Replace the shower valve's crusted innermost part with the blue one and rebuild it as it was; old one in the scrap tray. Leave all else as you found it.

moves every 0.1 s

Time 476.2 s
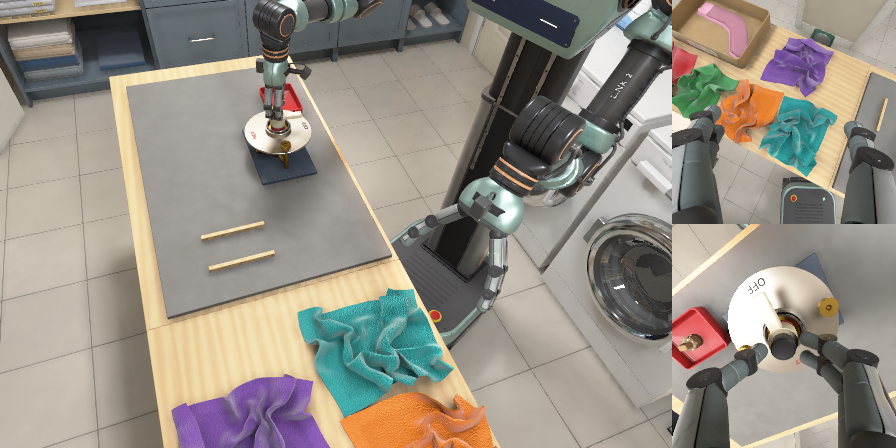C551 R473694497500600500497500400034t500474645i512525646m488525647e523647558 L548648351458581460431500572126t500575645i512426647m488426647e616653416

R501499500500444500500
R501499500500443501500
R501499500500444501500
R501499501500444500500
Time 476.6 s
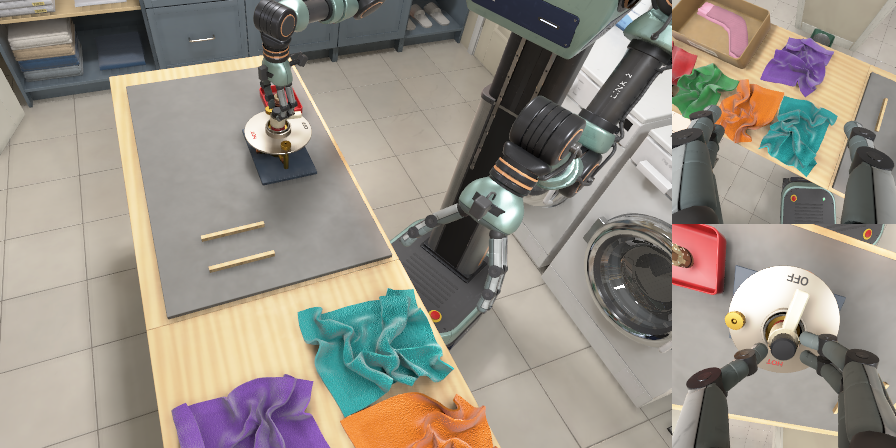C551 R473695497500600500570500428034t500474645i512525646m488525647e524647558 L548648351458581460431500572126t500575645i512426647m488426647e616653416

R501498500500444500500
R501498500500443500500
R502499500500443500500
R501499501500444500500
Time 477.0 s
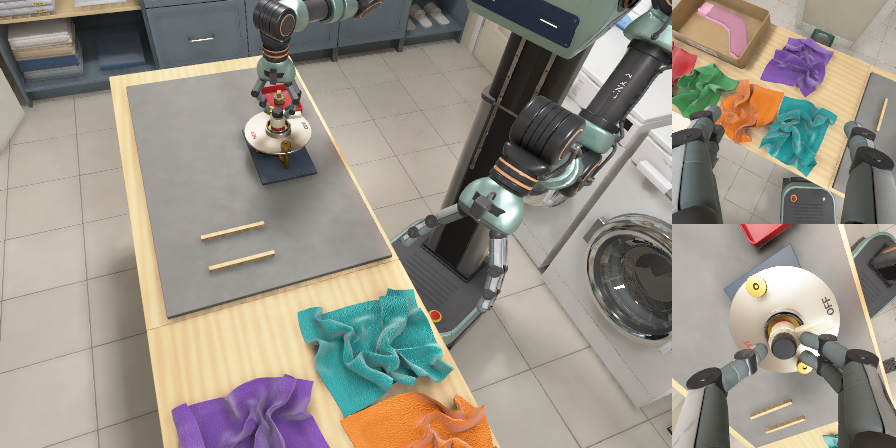C551 R473694497500600500600500490034t500474645i512525646m488525647e523647558 L548648351458581460431500572126t500575645i512426647m488426647e616653416

R501499501500443500500
R501499500500448500500
R502499500500466501500
R502499500500486501500
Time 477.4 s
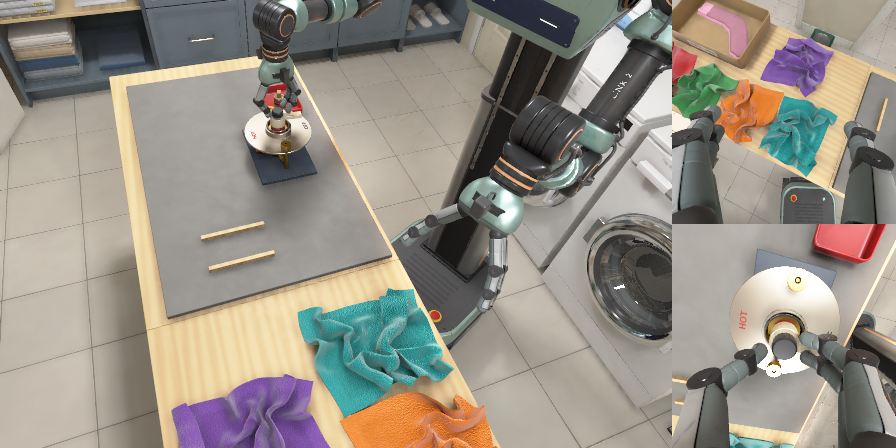C551 R473695497500600500577500563034t500474645i512525646m488525647e523647558 L548648351458581460431500572126t500575645i512426647m488426647e616653416

hold
hold
Rt500503500i500496500m500496500
R500499501500501500500t500504500m500495500
R501499501500502500500i500496500m500495500
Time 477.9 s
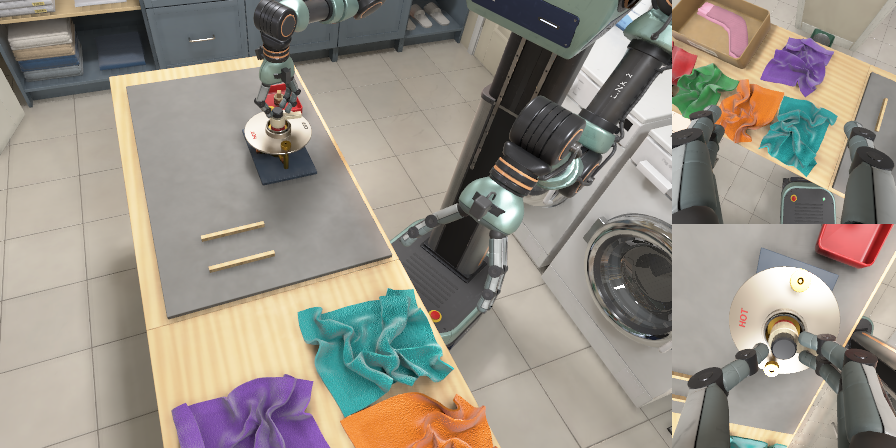C551 R473695497500600500576500565030t500476645i512522646m488522647e524647558 L548648351458581460431500572126t500575645i512426647m488426647e616653416

Rt500504500i500496500m500495500
R501499501500503500500t500504500i500496500m500495500
R501499501500505500500i500496500m500495500
R501498500500511500500t500499500i500496500m500495500
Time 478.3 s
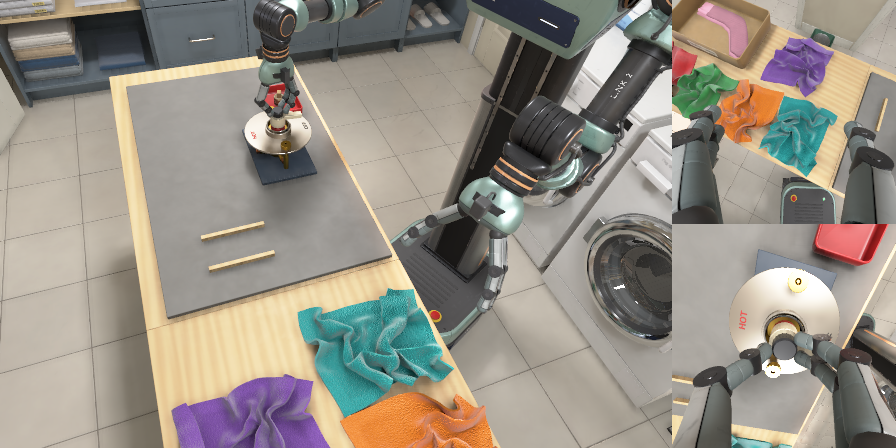C551 R473695498500600500579500561022t500479645i512518646m488518647e523647558 L548648351458581460431500572126t500575645i512426647m488426647e616653416

R501499500500519500500t500501500i500499500m500499500
R501499500500534500500t500507498i500496499m500495498
R501499500500547500500t500514495i500493497m500491496
R501499500500555500500t500515495i500492497m500489496
